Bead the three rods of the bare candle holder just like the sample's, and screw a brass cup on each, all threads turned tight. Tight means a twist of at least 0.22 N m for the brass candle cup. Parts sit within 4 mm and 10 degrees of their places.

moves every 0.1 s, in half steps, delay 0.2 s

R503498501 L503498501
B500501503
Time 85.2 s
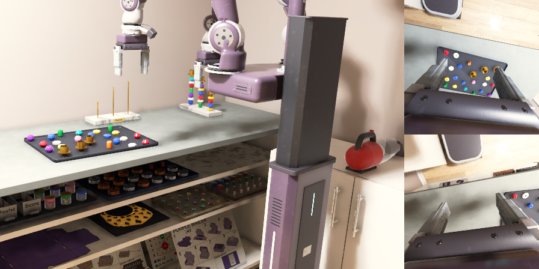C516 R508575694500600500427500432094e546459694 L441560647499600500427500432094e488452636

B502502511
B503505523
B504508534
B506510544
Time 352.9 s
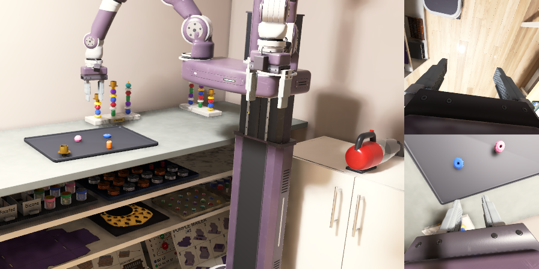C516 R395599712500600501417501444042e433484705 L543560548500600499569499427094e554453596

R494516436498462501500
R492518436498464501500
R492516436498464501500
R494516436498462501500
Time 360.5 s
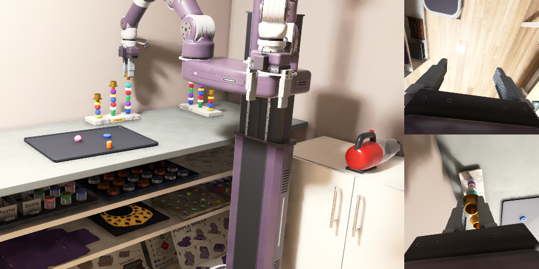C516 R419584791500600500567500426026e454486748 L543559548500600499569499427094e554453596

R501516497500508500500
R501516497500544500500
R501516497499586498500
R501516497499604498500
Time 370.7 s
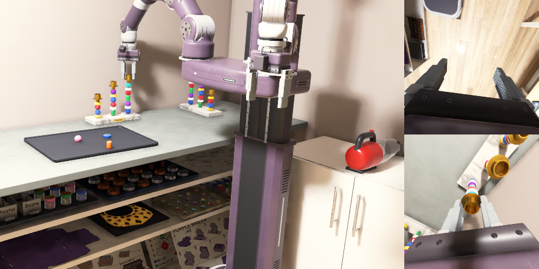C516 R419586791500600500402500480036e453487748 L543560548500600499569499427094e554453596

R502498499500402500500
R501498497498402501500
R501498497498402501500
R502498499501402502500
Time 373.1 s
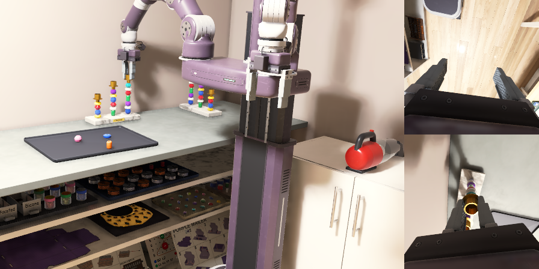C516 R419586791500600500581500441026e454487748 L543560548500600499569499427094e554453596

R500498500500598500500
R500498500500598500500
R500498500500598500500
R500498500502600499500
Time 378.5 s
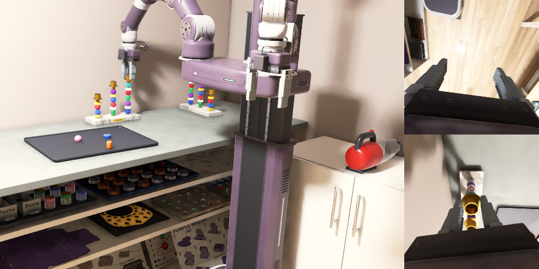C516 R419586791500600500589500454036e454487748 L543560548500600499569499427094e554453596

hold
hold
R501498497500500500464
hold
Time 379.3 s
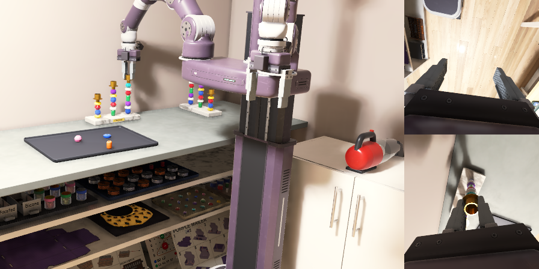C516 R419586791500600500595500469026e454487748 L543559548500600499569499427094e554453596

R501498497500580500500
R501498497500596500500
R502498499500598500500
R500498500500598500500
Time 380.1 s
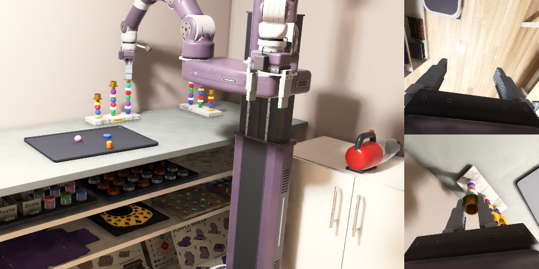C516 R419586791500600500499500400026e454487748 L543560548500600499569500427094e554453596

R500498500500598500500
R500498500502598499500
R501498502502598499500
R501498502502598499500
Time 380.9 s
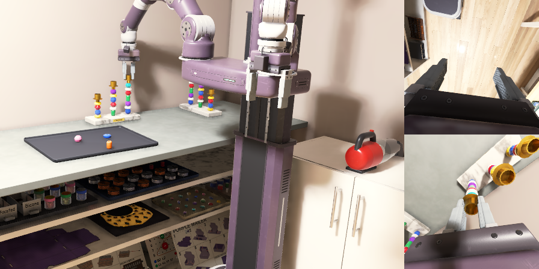C516 R419586790500600500400500497026e453487748 L543560548500600499569500427094e554453596

R503498501502598499500
R503496501500598500500
R503496501500598500500
R503496501502600499500
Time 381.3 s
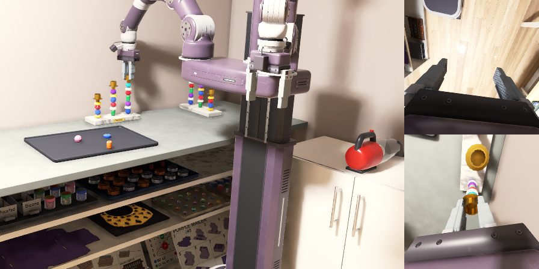C516 R419586790500600500425500566026e453487748 L543560548500600499569499427094e554453596

R503496501502592499500
R504496500500556500500
hold
hold
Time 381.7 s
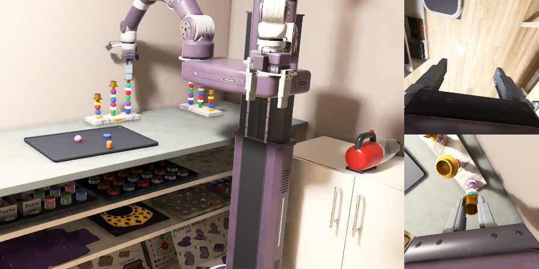C516 R418586791500600500478500598026e453487748 L543560548500600499569499427094e554453596

hold
R504496500500500500510
hold
hold
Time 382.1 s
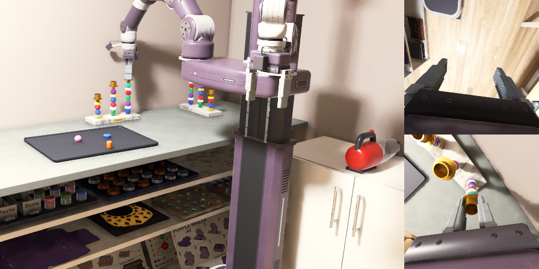C516 R419586791500600500480500598036e454487748 L543560548500600499569499427094e554453596

hold
R501500497500476500500
R501498497500436500500
R501498497500410500500
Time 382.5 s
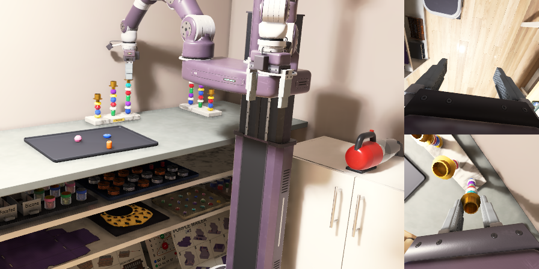C516 R419586791500600500472500596036e454487748 L543560548500600499569499427094e554453596

R502498499500402500500
R502498499500402500500
R502498499498402501500
R501498497498402501500
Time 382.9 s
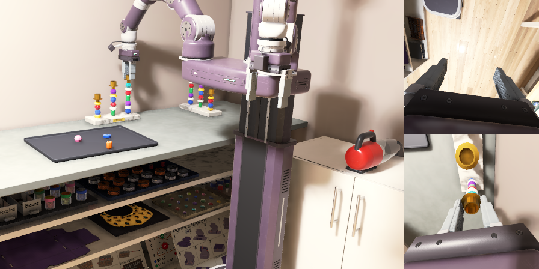C516 R419586791500600501415500553036e453487748 L543560548500600499569499427094e554453596

R502498499500402500500
R502498499500402500500
R501498497500402500500
R501498497500402500500
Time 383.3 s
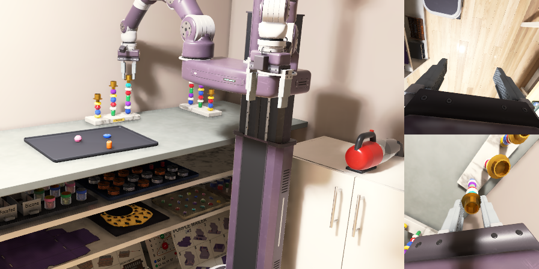C516 R419586791500600500402500481036e454487748 L543560548500600499569499427094e554453596

R502498499500402500500
R502498499498402501500
R502498499498402501500
R502496499500402500500
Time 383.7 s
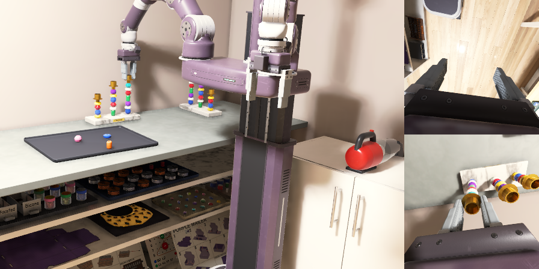C516 R419586791500600500443500418036e454487748 L543560548500600499569499427094e554453596

R501496497500402500500
R501498497500402500500
R502498499501402502500
R502498499501400502500
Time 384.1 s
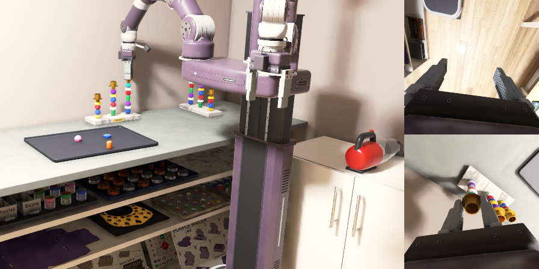C516 R419586791500600500515500401036e454487748 L543560548500600499569499427094e554453596

R501498497500402500500
R501498497500404500500
R502498499500402500500
R502498499500424500500
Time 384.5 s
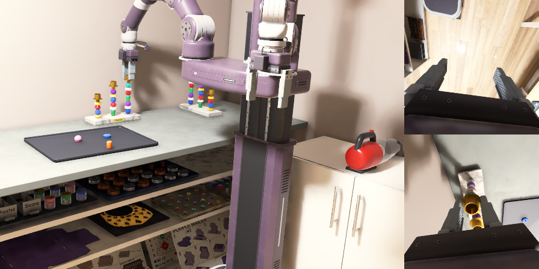C516 R419586791500600500579500439036e454487748 L543560548500600499569499427094e554453596

R502498499500464500500
hold
hold
R501498497500502500464
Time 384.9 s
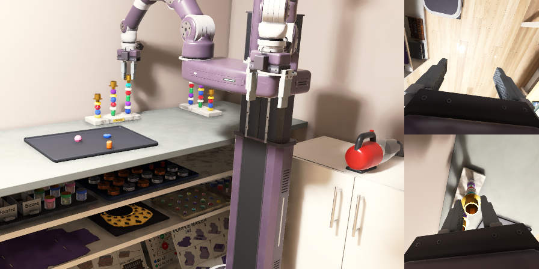C516 R419586791500600500595500470036e454487748 L543560548500600499569499427094e554453596

hold
hold
hold
R501498497500506500500
R501498497500542500500
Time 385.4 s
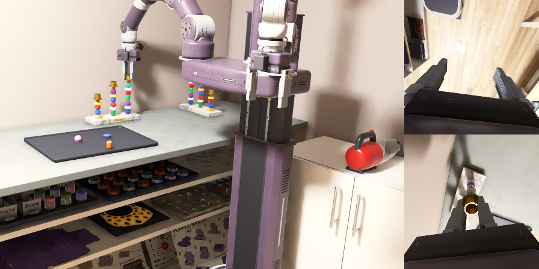C516 R419586791500600500595500469026e454487748 L543560548500600499569499427094e554453596

R502498499500580500500
R502498499500596500500
R502498499500598500500
R500498500502598499500
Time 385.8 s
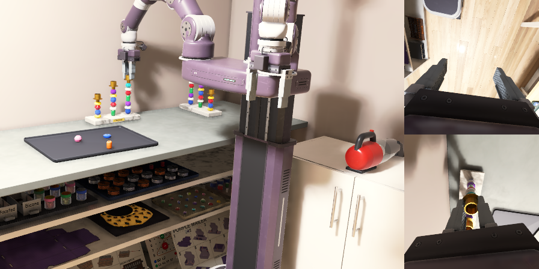C516 R419586791500600500575500433026e454487748 L543560548500600499569500427094e554453596

R500498500502598499500
R500498500500598500500
R500498500500598500500
R500498500502598499500
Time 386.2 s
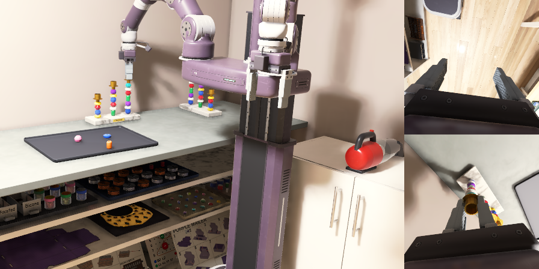C516 R419586791500600500508500400026e454487748 L543560548500600499569500427094e554453596

R500498500502600499500
R501498502502598499500
R501498502502596499500
R501498502502598499500
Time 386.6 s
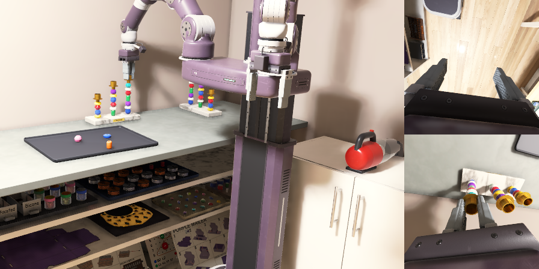C516 R419586790500600500437500422026e454487748 L543560548500600499569500427094e554453596

R501498502502600499500
R501498502502598499500
R501498502502598499500
R503496501502598499500
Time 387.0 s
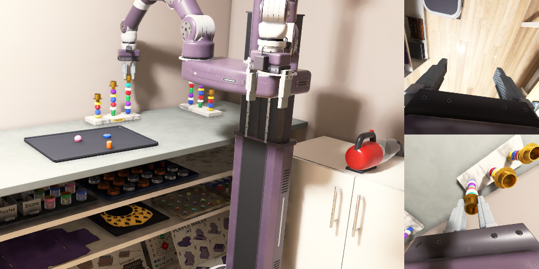C516 R419586790500600500401500487026e454487748 L543560548500600499569500427094e554453596

R503496501502598499500
R503496501501598497500
R503496501501598497500
R503496501500598500500
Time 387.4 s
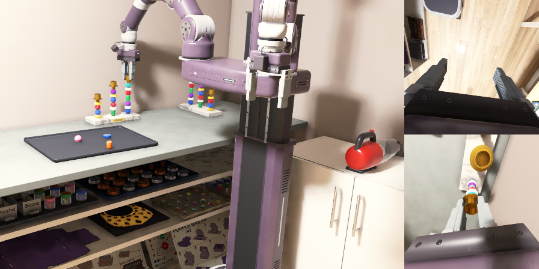C516 R419586790500600500420500560026e454487748 L543560548500600499569499427094e554453596

R503496501500590500500
R504496500500554500500
R504496500500518500500
hold
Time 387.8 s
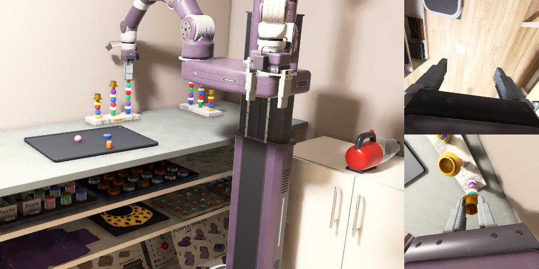C516 R418586791500600500476500597026e454487748 L543560548500600499569499427094e554453596

hold
R504496500500500500510
hold
hold
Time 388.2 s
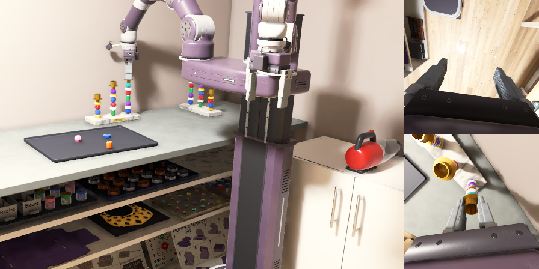C516 R418586791500600500480500598031e454487748 L543560548500600499569499427094e554453596

R502498499
R501498497500476500500
R501498497500436500500
R501498497500410500500
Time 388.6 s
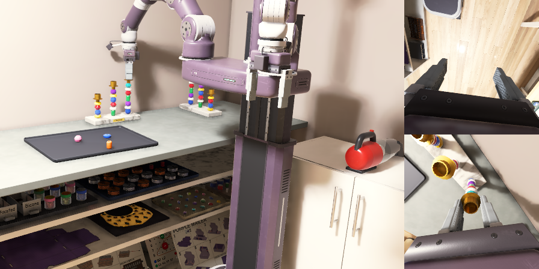C516 R419586791500600500472500596036e454487748 L543560548500600499569499427094e554453596

R502498499500402500500
R502498499500402500500
R502498499500402500500
R501498497500402500500
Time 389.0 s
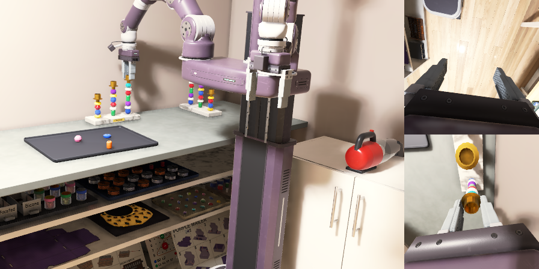C516 R419586791500600500416500554036e454487748 L543560548500600499569499427094e554453596

R501498497498402501500
R502498499498402501500
R502498499500400500500
R502498499500402500500
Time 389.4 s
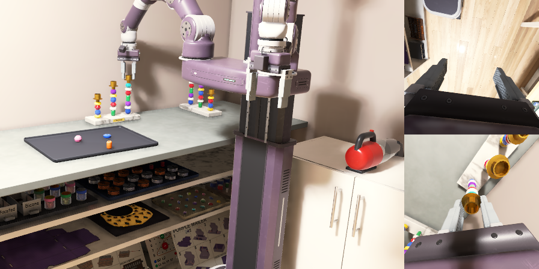C516 R419586791500600500402500481036e454487748 L543560548500600499569499427094e554453596

R502498499500402500500
R501498497500402500500
R501498497500400500500
R502498499500402500500
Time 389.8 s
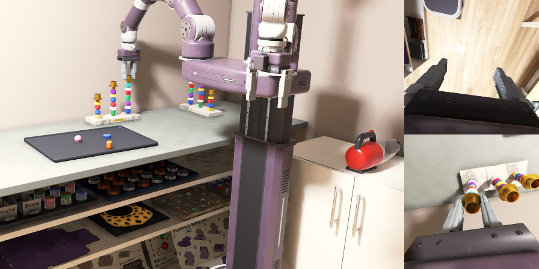C516 R419586791500600500442500418036e454487748 L543560548500600499569499427094e554453596

R502498499498404501500
R502498499498402501500
R502498499500402500500
R501498497501402502500
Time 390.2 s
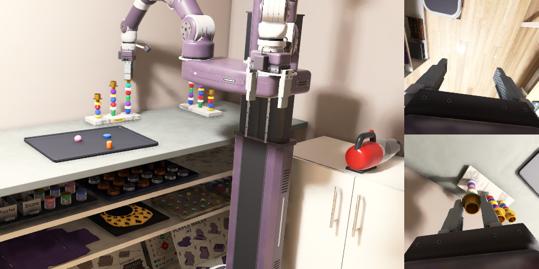C516 R419586791500600500515500401036e454487748 L543560548500600499569499427094e554453596

R501496497501402502500
R502496499500402500500
R502498499500402500500
R501498497500424500500
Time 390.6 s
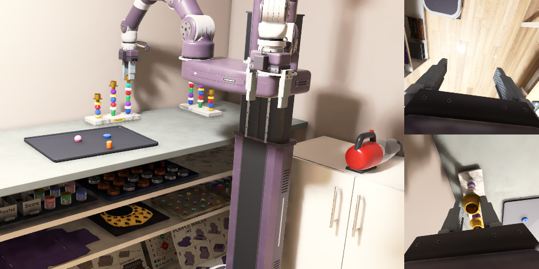C516 R419586791500600500579500439036e454487748 L543560548500600499569499427094e554453596

R501498497500464500500
hold
hold
R502498499500502500464
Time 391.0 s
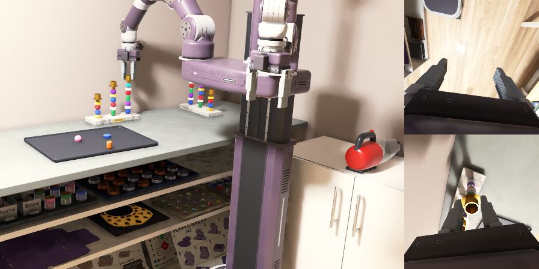C516 R419586791500600500595500470036e454487748 L543560548500600499569499427094e554453596

hold
hold
hold
R502498499500506500500
R502498499500542500500
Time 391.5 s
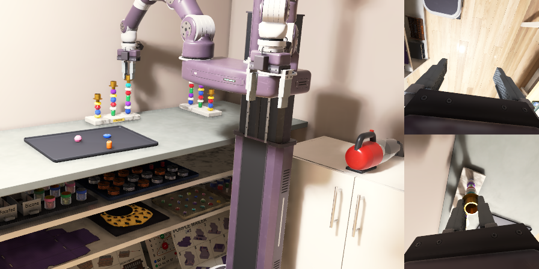C516 R419586791500600500595500469026e454487748 L543560548500600499569500427094e554453596

R502498499500580500500
R502498499502596499500
R502498499502598499500
R502498499502598499500
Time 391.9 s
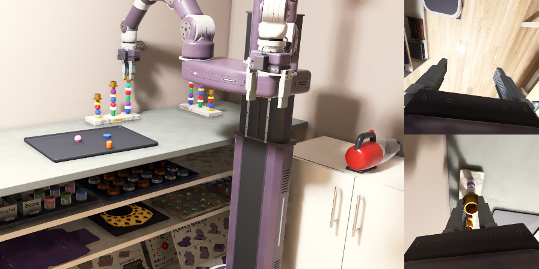C516 R419586791500600499575500433026e454487748 L543560548500600499569500427094e554453596

R500498500500598500500
R500498500500598500500
R500498500502598499500
R500498500502598499500
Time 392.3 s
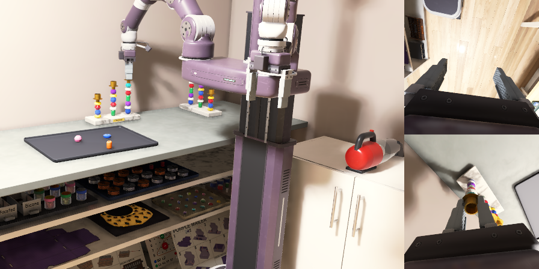C516 R419586791500600500508500400026e454487748 L543560548500600499569500427094e554453596

R500498500502598499500
R501498502502598499500
R501498502502598499500
R501498502502598499500
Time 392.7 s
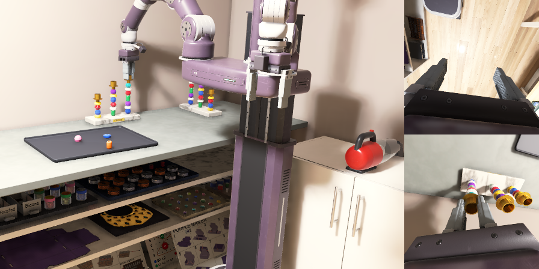C516 R419586791500600500437500422026e454487748 L543560548500600499569500427094e554453596

R503498501502598499500
R503498501502600499500
R503498501502598499500
R503498501501598497500
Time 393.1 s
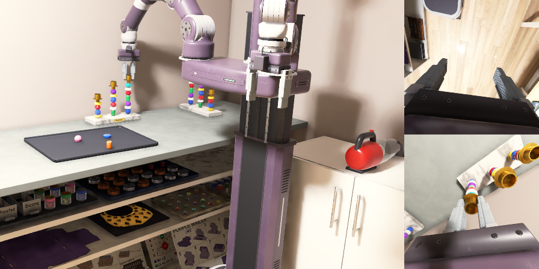C516 R419586790500600500401500487026e454487748 L543560548500600499569500427094e554453596

R503498501501598497500
R503498501502598499500
R503496501502598499500
R503496501499598498500
